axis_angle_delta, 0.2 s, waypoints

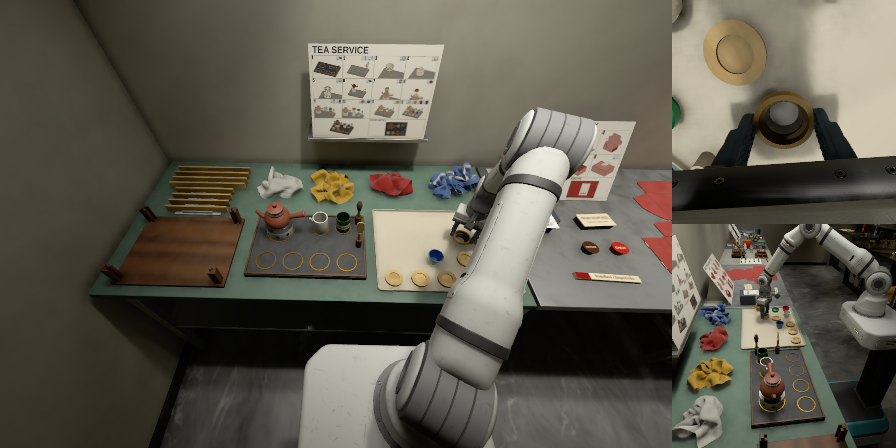R 575 -275 42, 0 0 -100, 51 86 0, 56. Base. Camera 1 151 806, 63 1 -78, 2 -100 0

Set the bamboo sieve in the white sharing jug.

position: 0.3 4.9 6.5; rotation: -0.55 -0.82 0.13 0.2; gripper: 4.9
base: 0.1 0.0 0.0
